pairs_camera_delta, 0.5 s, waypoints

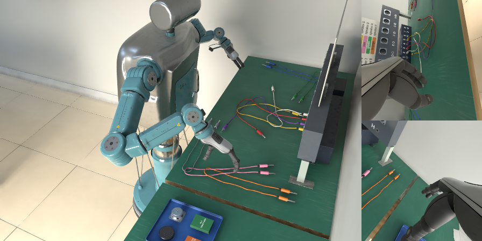R 144 151 1221, 4 79 62, 89 25 -37, 96, tips 15 -12 123, 21 106 124, 4 106 125. L 346 -329 2020, 54 54 65, -35 -56 75, 25, tips 15 -27 124, 21 -66 125, 4 -67 125. Base. Camera 1114, -4 -78 -62

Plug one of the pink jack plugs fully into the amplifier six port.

R: position x=+0 y=+0 z=+0 rotation rx=-0.1 ry=+0.0 rz=-0.2 | L: position x=+0 y=+0 z=+0 rotation rx=+0.1 ry=-0.1 rz=+0.1 grip=-1 thumb thumb_x=+0 thumb_y=+0 thumb_z=+0 index index_x=+0 index_y=-1 index_z=+0 middle middle_x=+0 middle_y=-1 middle_z=+0 | base forward=+0 left=+0 turn_left=+17.2
